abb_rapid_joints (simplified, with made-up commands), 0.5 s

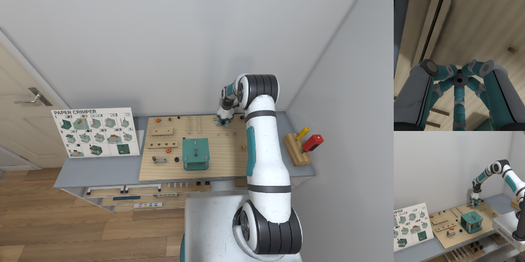R joints 2 59 77 0 43 -156, 693 -22 63, 0 0 -100, -89 45 0, 22, tips 0 -19 146, 19 -6 146, 11 15 146, -11 15 146, -18 -6 146. Torso joints 768. Base. Camera 18 183 905, 59 -3 -81, -5 -100 0
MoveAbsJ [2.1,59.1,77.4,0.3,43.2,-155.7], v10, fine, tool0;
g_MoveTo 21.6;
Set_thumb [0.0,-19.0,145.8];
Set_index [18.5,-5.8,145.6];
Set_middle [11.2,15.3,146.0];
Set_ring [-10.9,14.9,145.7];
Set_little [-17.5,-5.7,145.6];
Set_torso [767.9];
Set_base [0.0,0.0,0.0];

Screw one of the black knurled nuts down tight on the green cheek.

MoveAbsJ [-6.1,41.8,98.2,0.1,39.8,-158.3], v300, fine, tool0;
g_MoveTo 6.8;
Set_thumb [0.0,-4.4,137.5];
Set_index [-2.9,0.7,132.2];
Set_middle [-2.3,-3.1,131.8];
Set_ring [1.8,-2.4,132.6];
Set_little [3.4,1.3,132.7];
Set_base [0.1,0.0,0.0];
